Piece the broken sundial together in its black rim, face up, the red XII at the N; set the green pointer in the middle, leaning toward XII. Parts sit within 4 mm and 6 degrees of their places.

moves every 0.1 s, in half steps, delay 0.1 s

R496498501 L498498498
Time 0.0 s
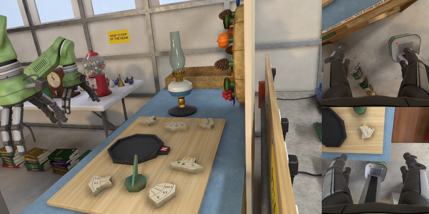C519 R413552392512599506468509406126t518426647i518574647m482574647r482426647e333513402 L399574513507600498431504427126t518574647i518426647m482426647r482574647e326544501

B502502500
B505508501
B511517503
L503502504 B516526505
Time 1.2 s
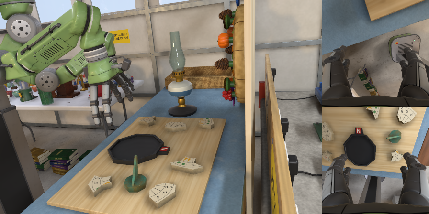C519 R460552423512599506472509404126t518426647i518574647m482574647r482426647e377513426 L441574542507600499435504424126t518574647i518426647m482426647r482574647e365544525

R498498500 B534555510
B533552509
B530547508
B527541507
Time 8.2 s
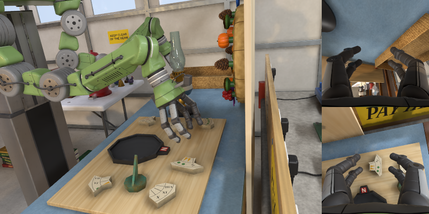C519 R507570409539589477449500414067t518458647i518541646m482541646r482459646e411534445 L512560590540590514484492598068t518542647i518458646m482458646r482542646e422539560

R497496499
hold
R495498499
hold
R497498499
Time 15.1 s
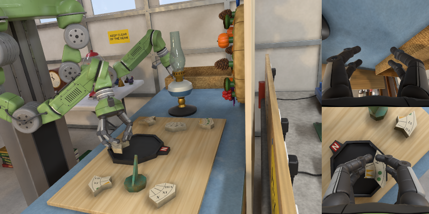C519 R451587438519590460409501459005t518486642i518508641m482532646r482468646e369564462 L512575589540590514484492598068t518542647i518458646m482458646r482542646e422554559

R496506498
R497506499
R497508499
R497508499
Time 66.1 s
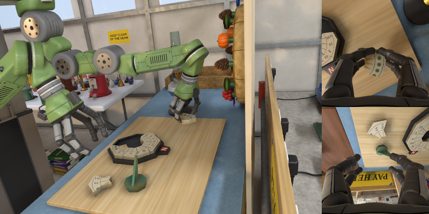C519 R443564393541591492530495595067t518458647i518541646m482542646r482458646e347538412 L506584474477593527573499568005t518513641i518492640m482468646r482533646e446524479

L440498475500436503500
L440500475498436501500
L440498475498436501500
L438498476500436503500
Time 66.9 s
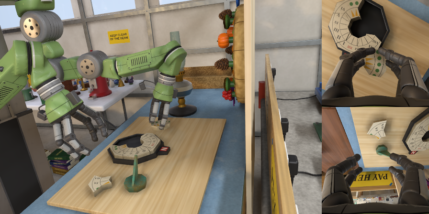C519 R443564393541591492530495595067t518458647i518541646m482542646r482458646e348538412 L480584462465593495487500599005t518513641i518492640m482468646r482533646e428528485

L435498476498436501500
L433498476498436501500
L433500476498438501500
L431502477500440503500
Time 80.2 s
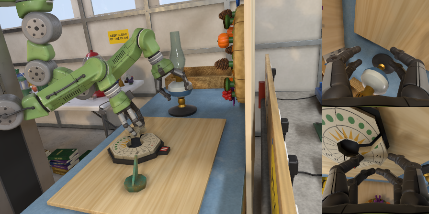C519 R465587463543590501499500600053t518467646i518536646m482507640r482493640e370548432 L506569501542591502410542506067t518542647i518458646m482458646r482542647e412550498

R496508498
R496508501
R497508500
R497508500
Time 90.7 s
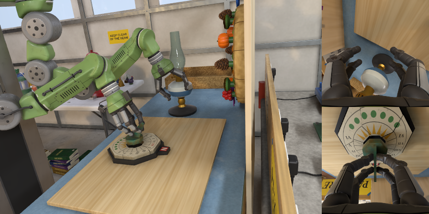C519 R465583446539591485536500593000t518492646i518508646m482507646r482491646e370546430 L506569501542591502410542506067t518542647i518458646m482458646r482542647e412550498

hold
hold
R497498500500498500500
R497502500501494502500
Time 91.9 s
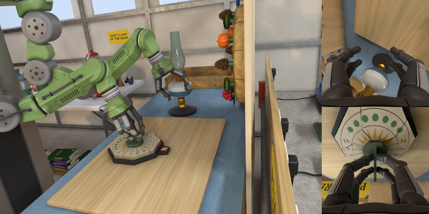C519 R465587446539591487532500595000t518492646i518508646m482507646r482491646e369548429 L506569501542591502410542506067t518542647i518458646m482458646r482542647e412550498

R497508500
R497508500
R497506500t500509496i500488495m500488494r500512494
R497504500t500499500i500499500m500499500r500501500
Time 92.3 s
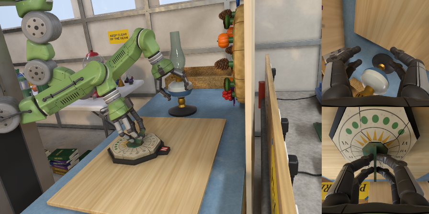C519 R465590446539591487532500595000t518492646i518508646m482507646r482491646e369549429 L506569501542591502410542506067t518542647i518458646m482458646r482542647e412550498

Ri500501500m500501500r500499500
Rt500499500i500501500m500501500r500499500
Rt500499499i500502499m500502499r500498499
Rt500498500i500502500m500502500r500498500
Rt500491500i500510500m500510500r500491500
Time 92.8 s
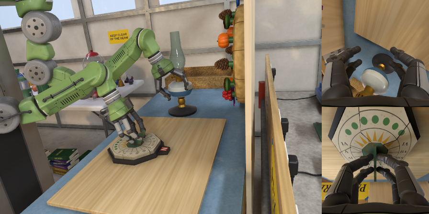C519 R465590446539591487532500595005t518489646i518510646m482510646r482488646e369549429 L506569501542591502410542506067t518542647i518458646m482458646r482542647e412550498

Rt500489500i500511500m500512500r500490500
Rt500492500m500510500r500492500
Ri500505500
Rt500499500
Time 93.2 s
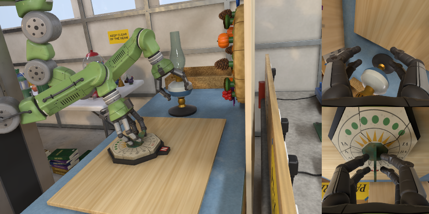C519 R465590446539591487532500595026t518479646i518521646m482521646r482479646e369549429 L506569501542591502410542506067t518542647i518458646m482458646r482542647e412550498

R497496500r500499501
R497490500
R497474497
R496452495502502499500
R489434483503508497500
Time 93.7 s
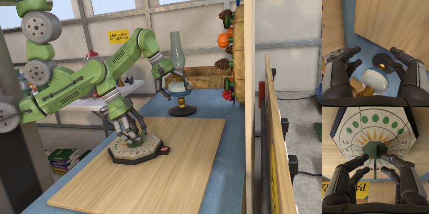C519 R465587446539591487532500595028t518478646i518522646m482522646r482477647e369548429 L506569501542591502410542506067t518542647i518458646m482458646r482542647e412550498

R478422461507518496500
R469430438513530497500
R459448417519540495500e472494466 Le502502499
R453472406522544495500
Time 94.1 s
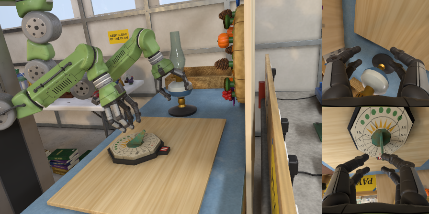C519 R461572439540591487544493590028t518478646i518522646m482522646r482478647e368545426 L506569502542591502410542506067t518542647i518458646m482458646r482542647e412550498

R453488404522546495500
R453498404520546496500
R452500402520546496500
R452500402522546495500
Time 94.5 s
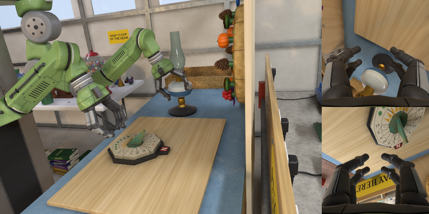C519 R451569418540591489570477568028t518478646i518522646m482522646r482478647e359548418 L506569501542591502410542506067t518542647i518458646m482458646r482542647e412550498

R452500402522548495500
R455500410519544495500
R459502420517538496500
R468502440512530498500
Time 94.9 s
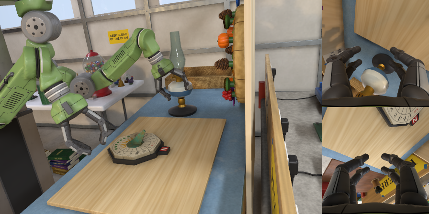C519 R442568398541591490586465536028t518478646i518522646m482522646r482478647e351552412 L506569501542591502410542506067t518542647i518458646m482458646r482542647e412550498

R482498466507518499500
R491498484503508500500
R496500495
hold
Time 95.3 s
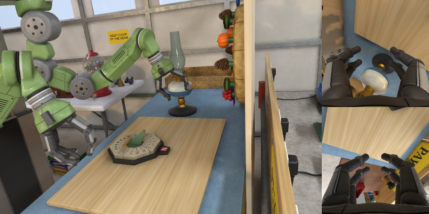C519 R437569389541591490590462520028t518478646i518522646m482522646r482478647e349552411 L506569501542591502410542506067t518542647i518458646m482458646r482542647e412550498

hold
hold
hold
hold
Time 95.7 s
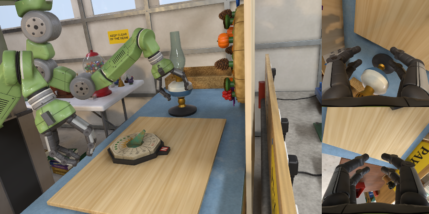C519 R437569389540591490590462520028t518478646i518522646m482522646r482478647e349552411 L506569501542591502410542506067t518542647i518458646m482458646r482542647e412550498

R497500500
hold
hold
hold
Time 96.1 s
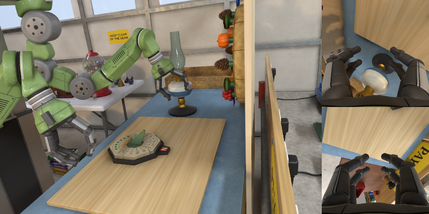C519 R437569389540591490590462520028t518478646i518522646m482522646r482478647e349553411 L506569501542591502410542506067t518542647i518458646m482458646r482542647e412550498

hold
hold
hold
hold
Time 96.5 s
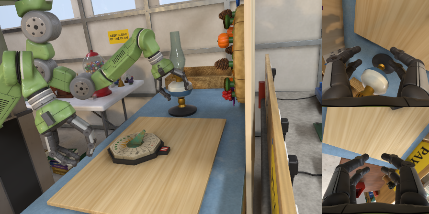C519 R437569389540591490590462520028t518478646i518522646m482522646r482478647e349553411 L506569501542591502410542506067t518542647i518458646m482458646r482542647e412550498

done
